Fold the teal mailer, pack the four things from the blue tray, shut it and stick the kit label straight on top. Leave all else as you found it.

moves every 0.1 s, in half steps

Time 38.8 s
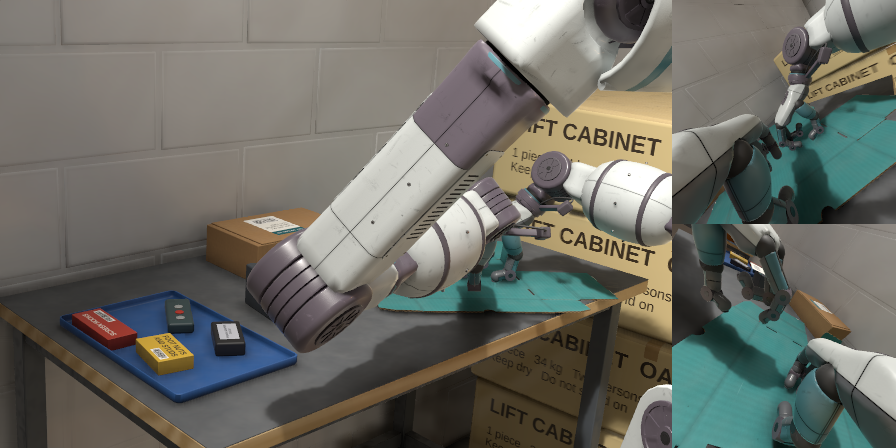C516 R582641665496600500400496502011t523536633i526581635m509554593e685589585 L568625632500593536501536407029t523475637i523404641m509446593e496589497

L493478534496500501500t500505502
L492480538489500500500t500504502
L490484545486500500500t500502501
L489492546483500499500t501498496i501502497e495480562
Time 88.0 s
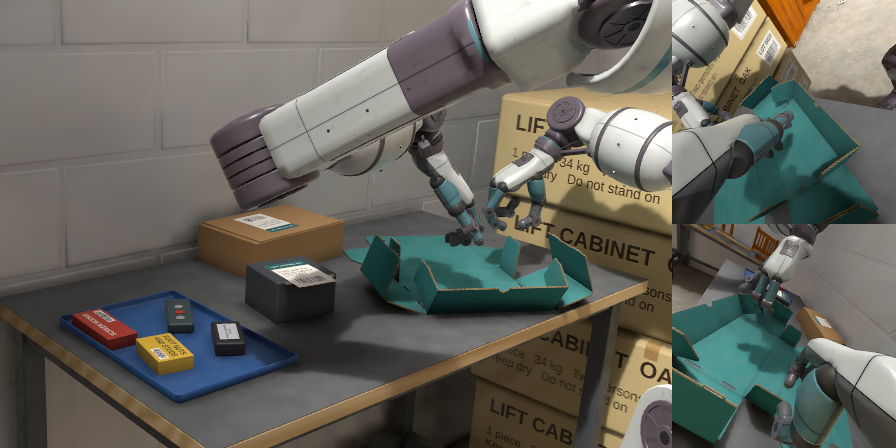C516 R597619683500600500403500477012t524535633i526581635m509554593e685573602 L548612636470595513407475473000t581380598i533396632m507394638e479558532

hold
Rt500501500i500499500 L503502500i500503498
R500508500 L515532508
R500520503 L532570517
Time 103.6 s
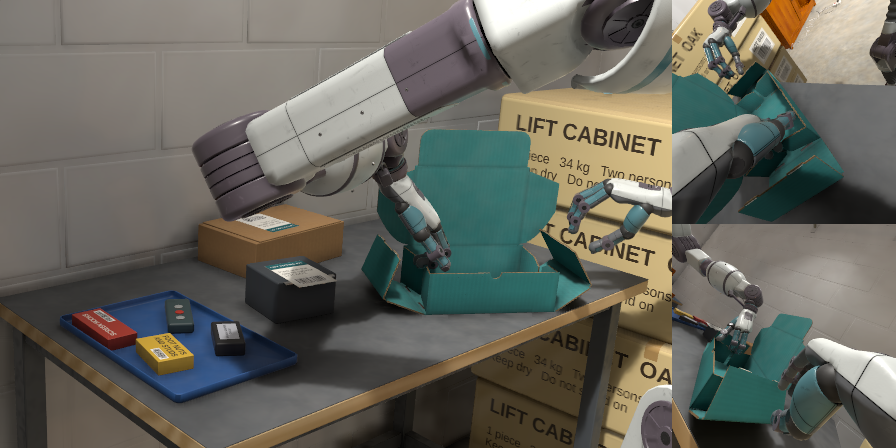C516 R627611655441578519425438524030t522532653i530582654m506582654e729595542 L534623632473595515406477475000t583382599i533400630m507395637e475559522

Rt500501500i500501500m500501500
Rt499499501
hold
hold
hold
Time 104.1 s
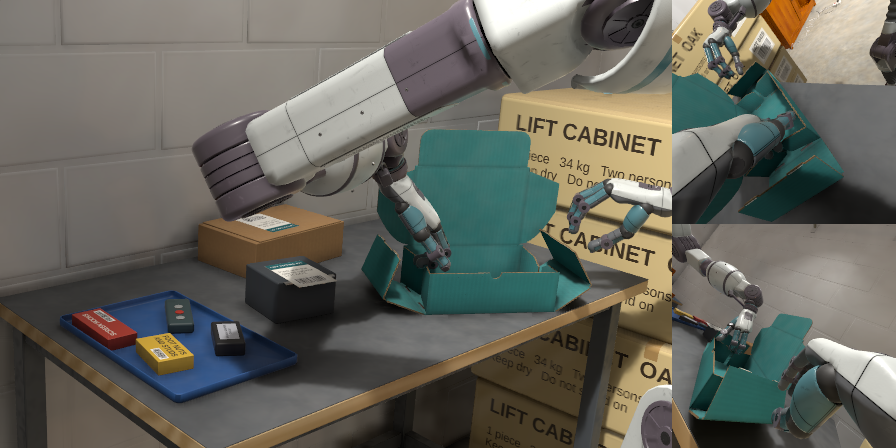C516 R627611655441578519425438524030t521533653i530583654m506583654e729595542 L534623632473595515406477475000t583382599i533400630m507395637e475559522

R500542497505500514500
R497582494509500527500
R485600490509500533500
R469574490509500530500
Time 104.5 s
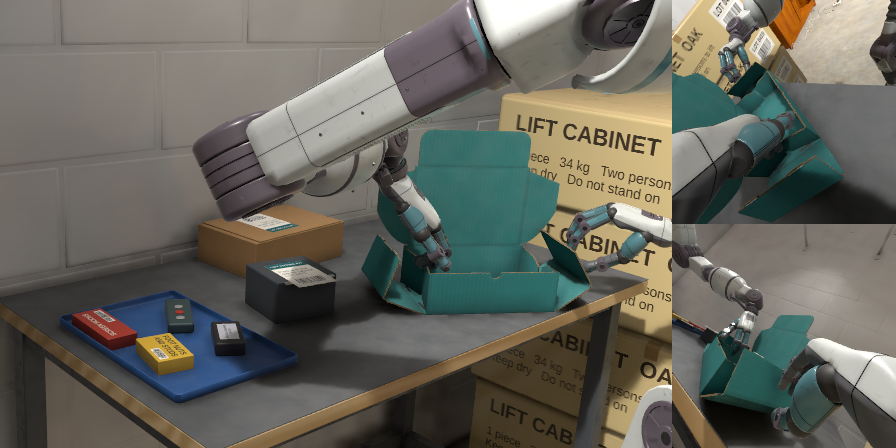C516 R626623654430568523436426521030t521533653i530583654m506583654e717603535 L534623632473595515406477475000t583382599i533400630m507395637e475559522

R461540490508492523500
R458508490504480516500
R456476494503470509500 Li502499501
R454464494500464503500 Lm499499501
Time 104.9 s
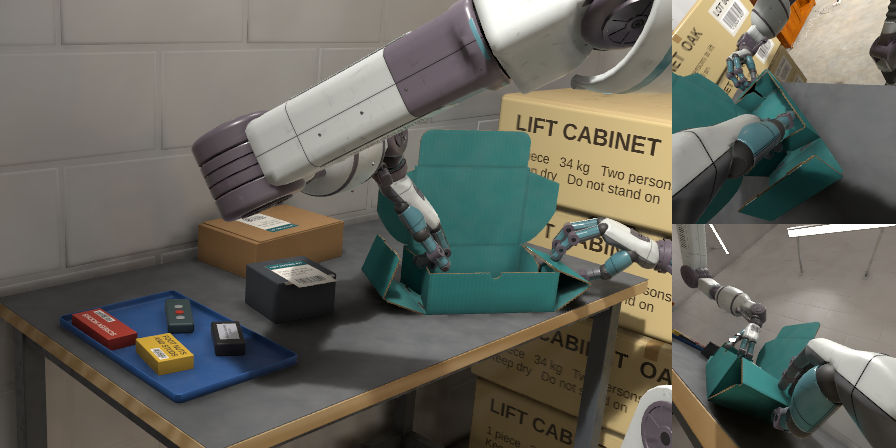C516 R617625652419557516444418511030t521533653i530583654m506583654e706606538 L534623632473595515406477475000t583382599i533400630m507395637e475559522

R456466494499462499500
R456478494500460497500
R456490494500462494500
R458494496499466490500
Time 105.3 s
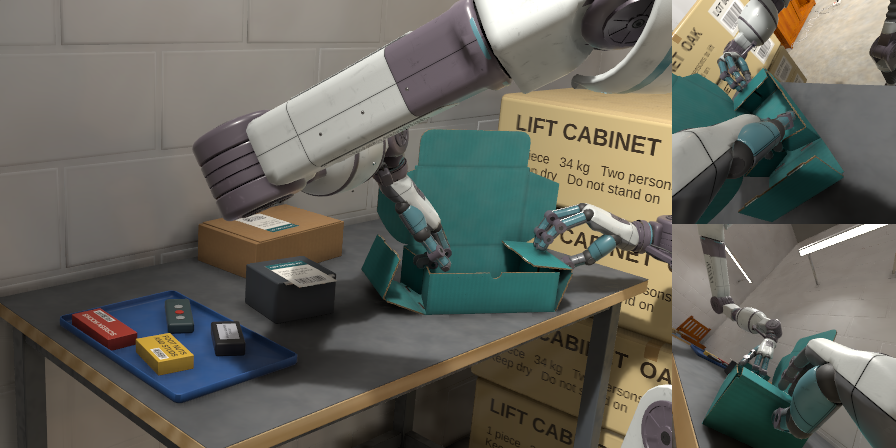C516 R609620650419558494442419495031t521532653i530583654m506583654e703602554 L534623633473595515406477475000t583382599i533399630m507395637e475559522

R469498496499478479500e508474555
R480500496504490469500
R487500498507498463500t501501499
R487500498507500461500
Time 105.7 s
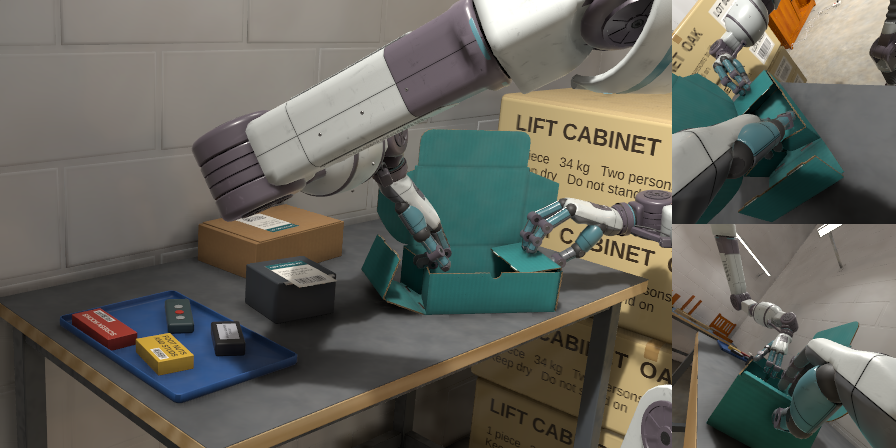C516 R605620648432573488428431487030t521533653i530583654m506583654e707597563 L534623633473595515406477475000t583382599i533399630m507395637e475559522

R486502500507502461500t502501500 Lm499499502
R486504500507500461500
R487508498506500462500t501502500i500499500
R487508498506500462500t500505499i500497499m500498499
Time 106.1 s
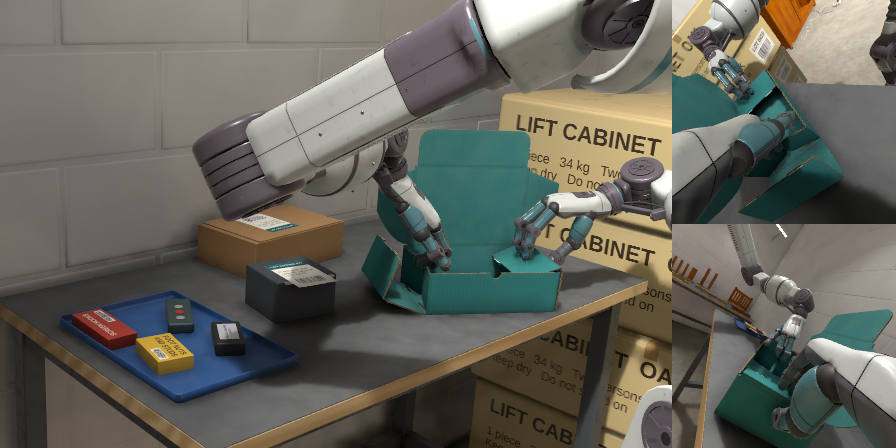C516 R603622648456589492412455484030t522533653i530583654m506583654e712592569 L534623632473595515406477475000t583382599i533399630m507395638e475559522

R487512498507500463500m500498500 Li501499501
R487512501507500463500
R489516500506500462500 Lm500498501
R489520500507500461500m500499500
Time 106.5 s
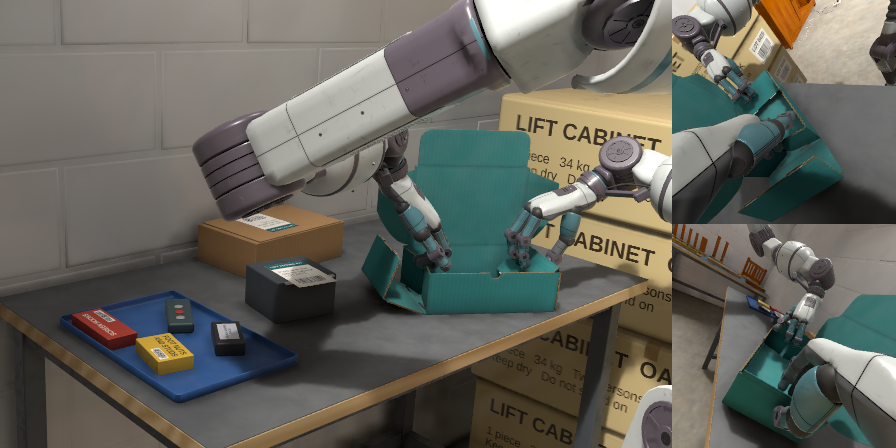C516 R602625648481598497403481483025t522536652i530580653m506582654e712587577 L534623632473595515406477475000t583382599i533399630m506395638e475559522

R489524500507500461500
R489524500506500462500t500504499i500497500m500498499
R490524501506500462500t501505499
R492526500507500466500t501507499i500497500m500498499
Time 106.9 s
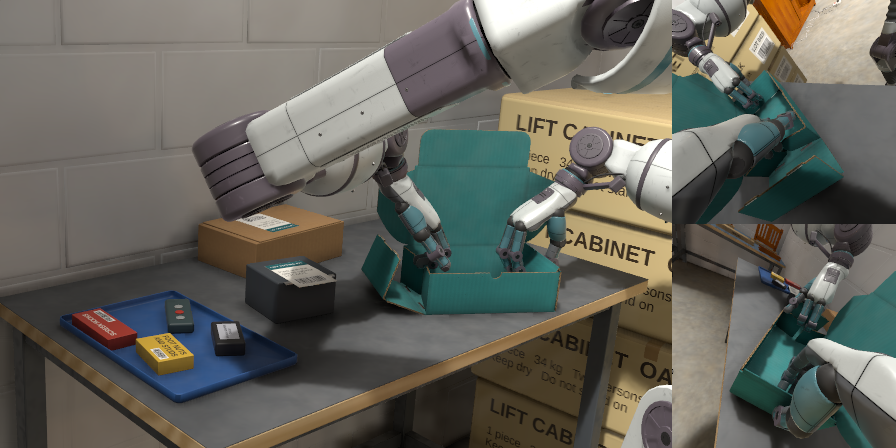C516 R602629648508600501402509483023t522536652i530579653m506580653e707583585 L534623632473595515406477475000t583382599i533399630m507395637e475559522

R496522498t501508499i500497500m500498500
R501516499500500497500t501509498i500497499
R506514500498500507500t501511498i500496499m500497500
R506514500497500508500t501512497i500495499m500496499
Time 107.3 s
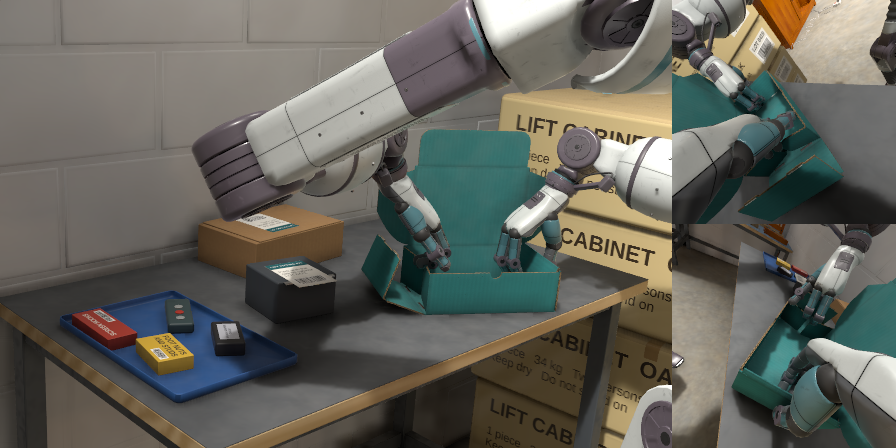C516 R602631648515599503403515483021t522537652i530577653m506580653e706582586 L534623632473595515406477474000t583382599i533399630m507395637e475559522

R504514502497500508500t501512497
R504514502498500510500t501512497i500494499m500496499
R504514502498500510500 Li502500501m500499502
R504512502498500510500t502513496i500493498m500496499
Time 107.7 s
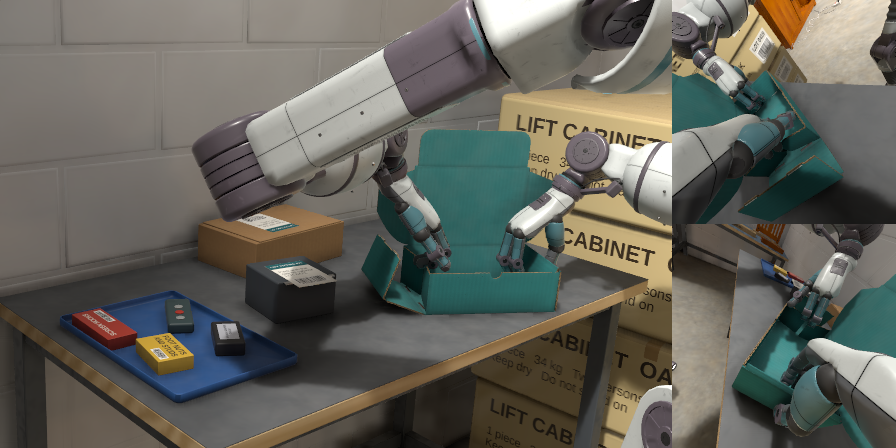C516 R602632648508600502402508483017t521539652i530576653m506578653e708583584 L534623632473595515406477474000t583382599i533399630m507395637e475559522

R504512502497500508500t502514496i500492498m500495499
R504512502498498510500
R504510502498498510500t502515496i499491497
R504510502498500510500t502516496i499490497m500494498
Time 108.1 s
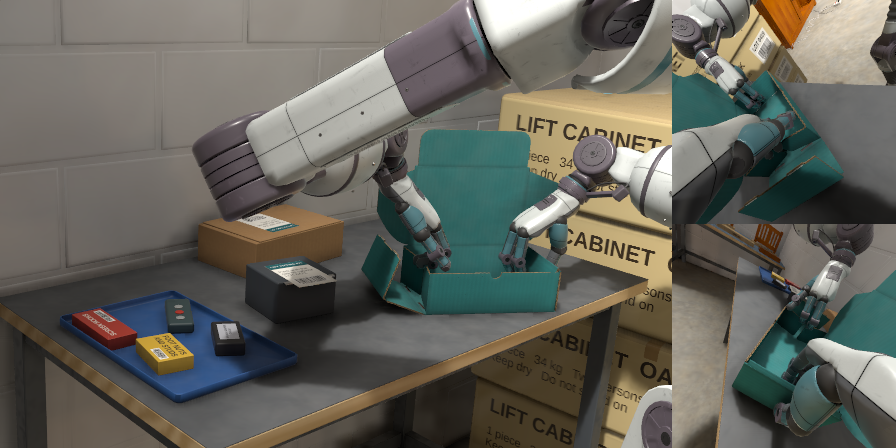C516 R603632648502600501402502482015t522541651i530576653m506578654e709584582 L534623632473595515406477474000t583382599i533400630m507395638e475559522

R504510502497500508500
R504510502498500510500t502516495i500488496m500493497
R504510502498500510500 Lm499498501
R504510502497500511500t502517495i500486496m501492497
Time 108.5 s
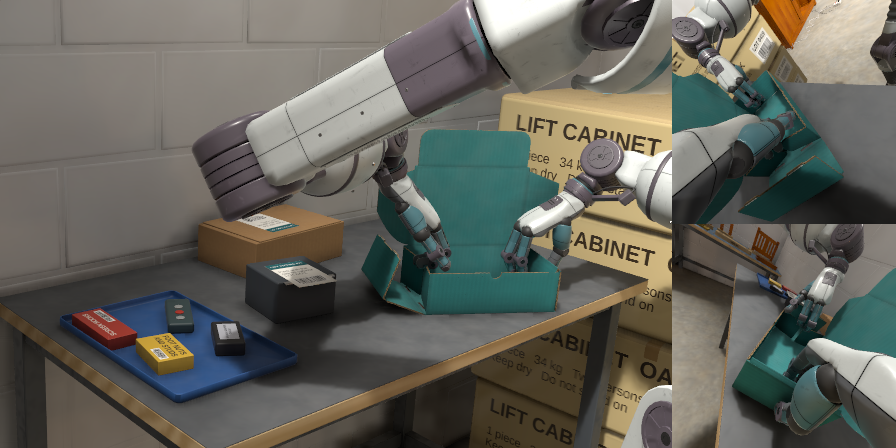C516 R603632648496600500402496483014t522543651i530576654m506578654e711585580 L534623632473595515406477474000t583382599i533400630m507395638e475559522

R504510502497500511500
R504510502498500510500t503518494i500485495m501491496
R504510502498500510500
R504510502498500510500t503518494i499483494m500490496
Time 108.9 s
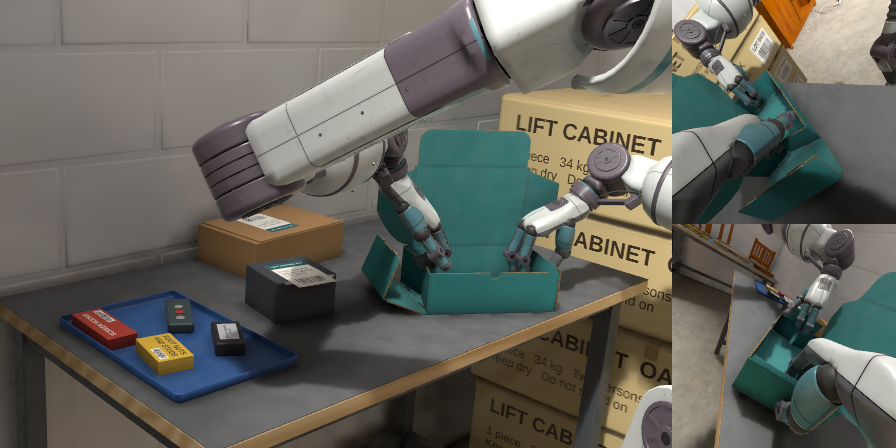C516 R604632648489599499402489482012t522544651i530576654m506578654e712586578 L534623632473595515406477474000t583382599i533400630m507394637e475559522

R506510500498500510500 Li501499500
R506508500498500510500t503519493i499482493m500489495
hold
R501508501t503519493i500480492m500488495
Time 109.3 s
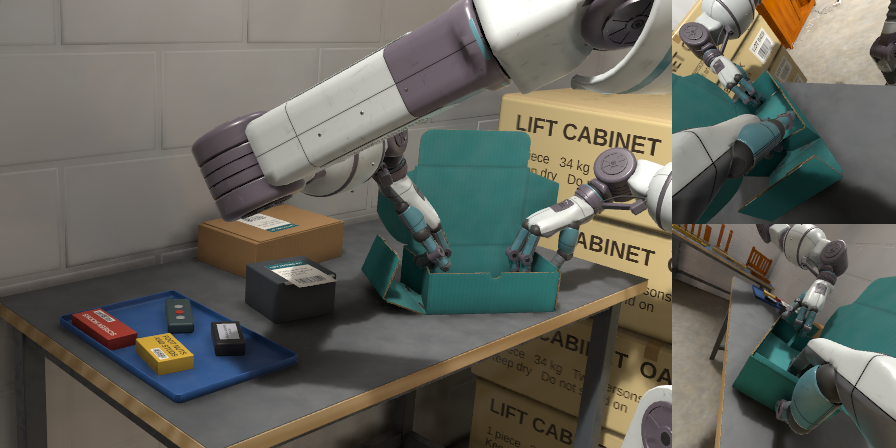C516 R604632648484599498403484483011t522546650i529577654m506578654e713587576 L534623632473595515406477474000t583382599i533399629m507395637e475559522

Lm499499502
Rt503520493i500479492m501488494
L497512497
R500508500499500499500 L496500498
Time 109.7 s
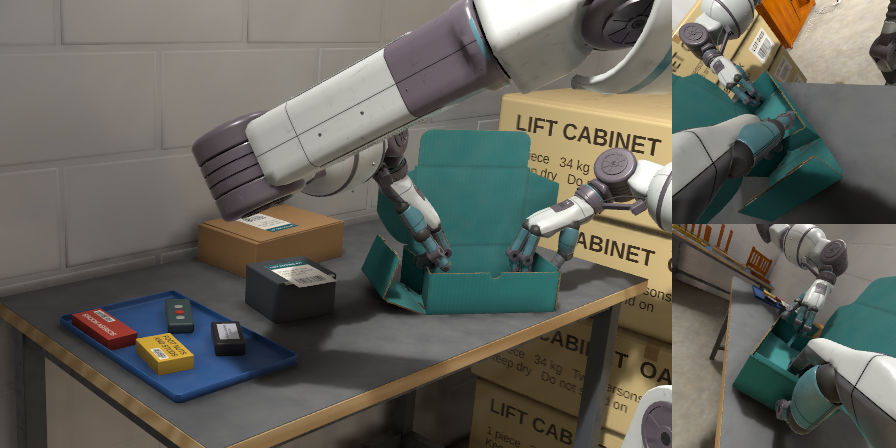C516 R604632648484599498403484483010t522546650i530576654m506578654e712587576 L534623632473595515406477475000t583382599i533399629m506395638e475559522

R500508500499500496500 L496486498m500499501
R500506500500500494500 L500464494i501500501
R499506499502500493500 L510448490500500503500i500501500m501501499
R499508499502500493500 L541458489504500502500i499501500
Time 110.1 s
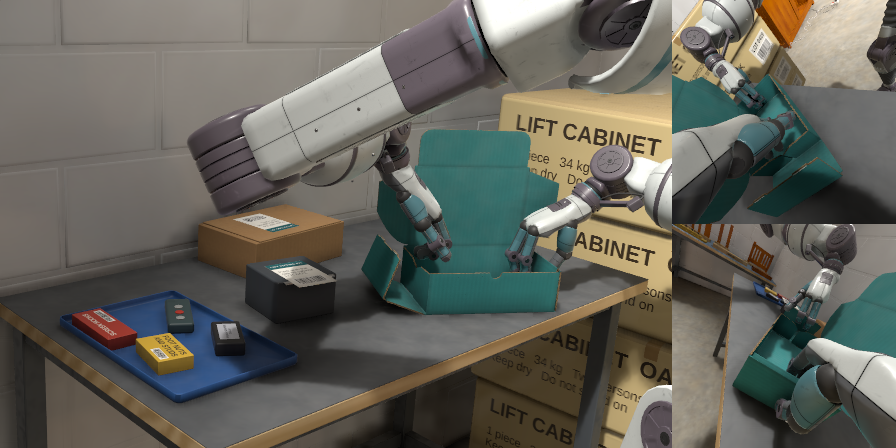C516 R604632649488599498402488483009t522547650i531575654m507577654e712586578 L534616631471595514406475475000t583382599i534399630m506394639e473556522

R500508500500500494500 L575478490508500503500
R500508500500500494500 L597492489511500503500
R500508500500500494500 L599492492511500503500
R501508499502500493500 L598492493511500503500
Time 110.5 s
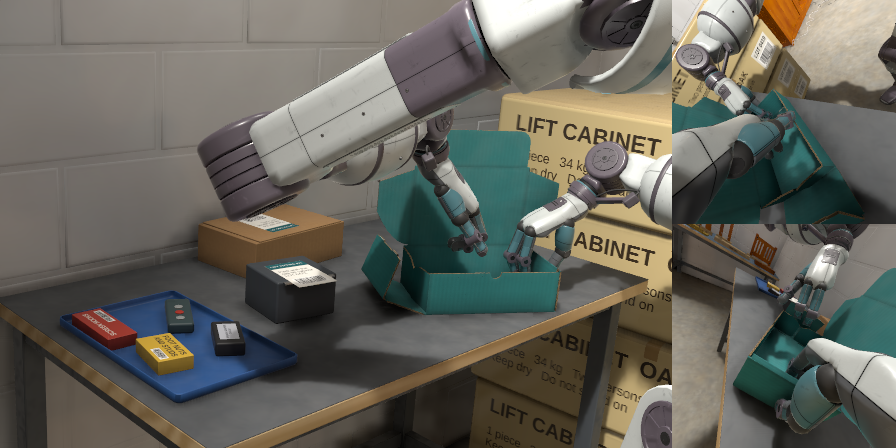C516 R604632649493600499402493483009t522547650i531575654m507576653e711585579 L551612629469593521407475473000t583382599i533400630m507395638e477560525

R500508500502500493500 L598494493510500502500e533524529
Rt503518493 L599496495510500502500
L598498499510500502500
L599506503508500500500
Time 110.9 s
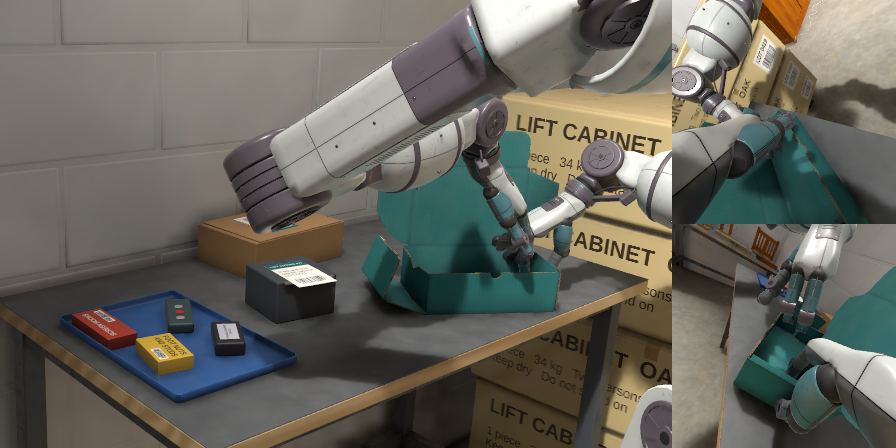C516 R604632649497600500402497483008t522547650i531574654m507576653e711585580 L571611629467590528408475471000t583382599i533400630m507395638e485566532

L596512509506500500500
L590526517
L577536521
L548536516
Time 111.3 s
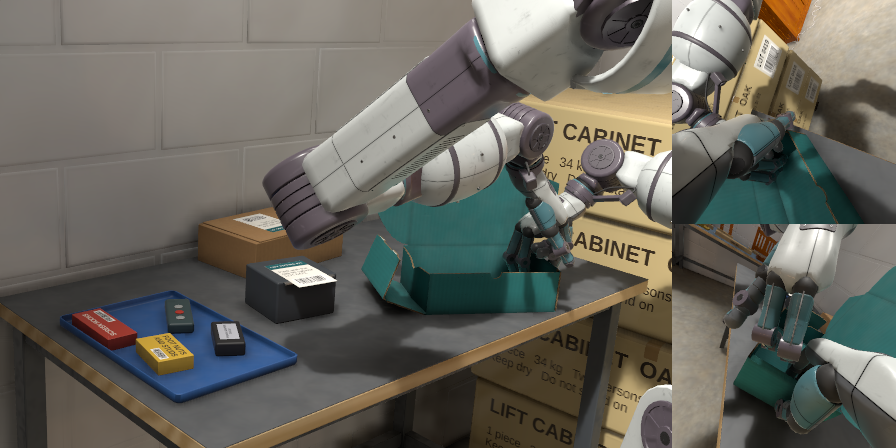C516 R604632649497600500402497483008t523547650i531574654m507576653e711585580 L589615632466589529408475470000t583382599i533400630m507395638e498573540

L517530506
L499522501
L496520498
Rt503519494i499480492m500488496 L494524500
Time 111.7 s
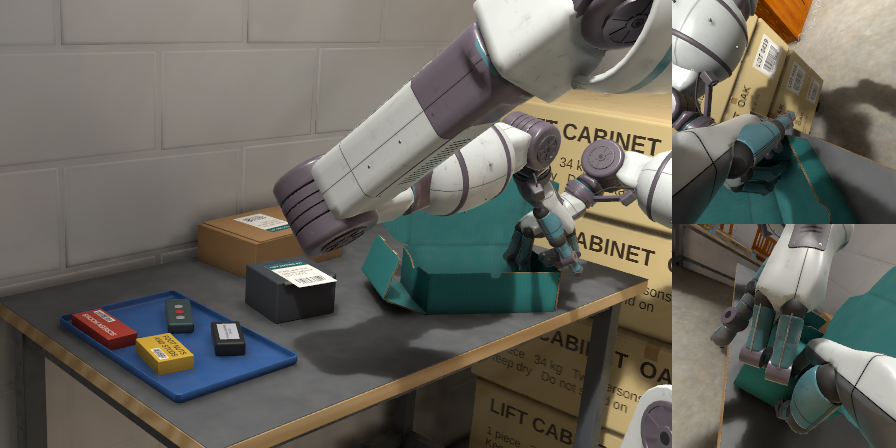C516 R604633649497600500402497483006t522547650i531573653m507575653e711585580 L592619633468590530407477470000t583382599i532401629m507395638e500574540

L493528501i501499501
L491532503i501498502
R499506499 L490534501i501497502m500499500
L490534501i501496503m500498500
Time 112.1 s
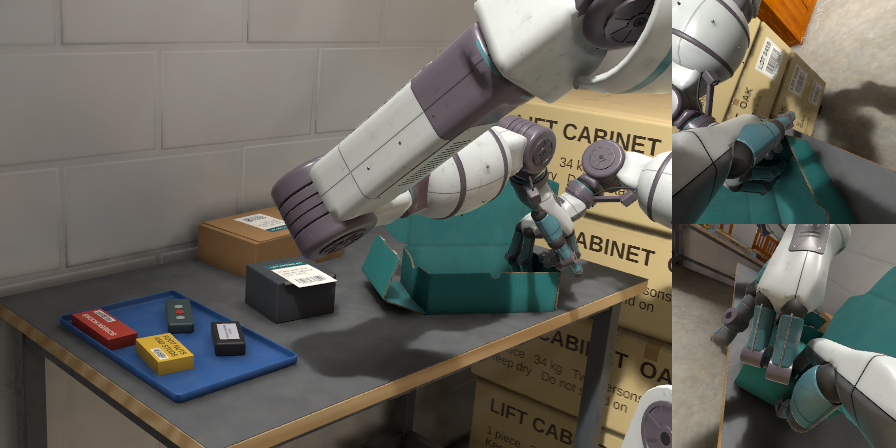C516 R604633649497600500402497483003t522548650i531571653m506573653e711585580 L592619633471591531407480470000t583382599i532402628m507396637e499575538

Li502495504
hold
Li502495505m500497501
Rt503517494i498485493m500493496 L491532503i503494505
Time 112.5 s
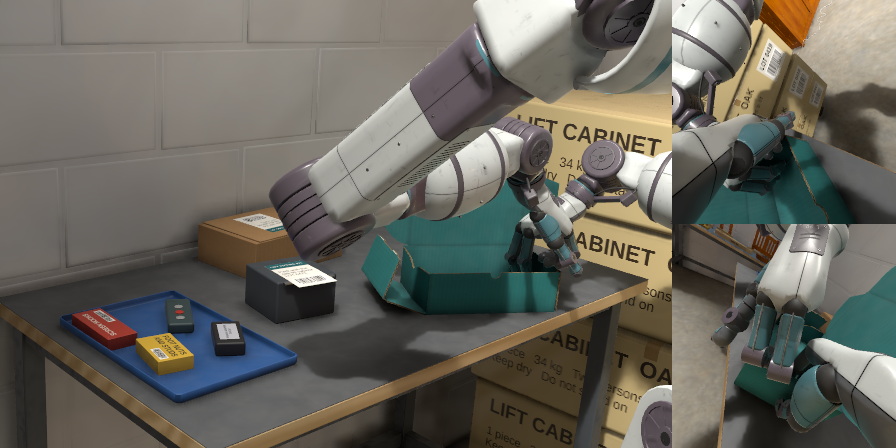C516 R604633648497600500402497483003t522548650i531571653m506572653e711585580 L592620633473591531406482470000t583382599i532402627m506396636e499575538

Rt502510497i498489495m500495497 L491536503i503494506m501497502
Rt502505499i499493497m500497498 L491542503i503493506
Rt502502500i500495498m500498499 L491546503i503493506
Rt502501500i500496499 L489550502
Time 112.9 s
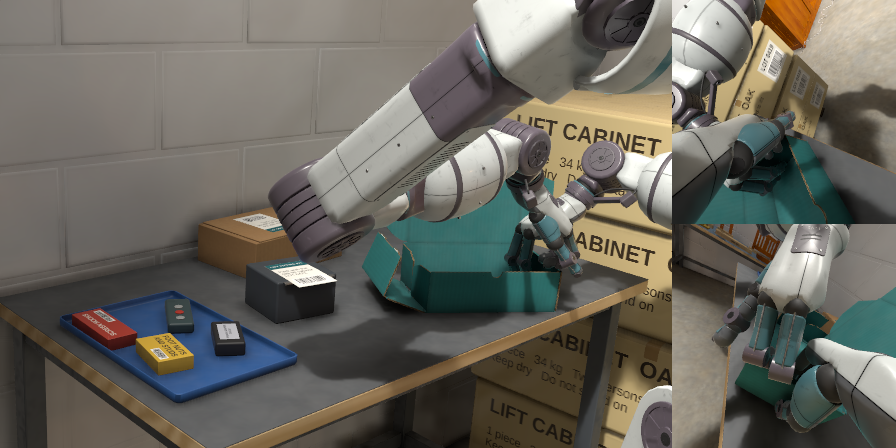C516 R604633648497600500402497483006t522546651i529571653m506572652e711585580 L592620633474591531406483470000t583382599i532401629m507395637e498576537

Rt501501500i500497499m500499499 L489548502i504493505
Rt501502500m500498500 L489550502i504492506
Ri500498500
Ri500499500m500499500 L490546501m500498501
